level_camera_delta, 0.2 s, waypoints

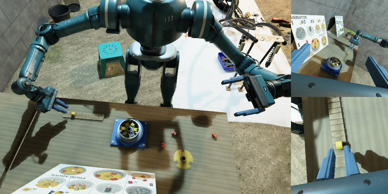R -379 787 450, 56 83 -3, -4 -1 -100, 18. L 308 517 348, -98 7 -19, -20 -18 96, 110. Base. Camera 1703, 2 83 56, 100 -2 0

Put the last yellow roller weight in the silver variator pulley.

R496514500500508495500 L500500500 B500500500
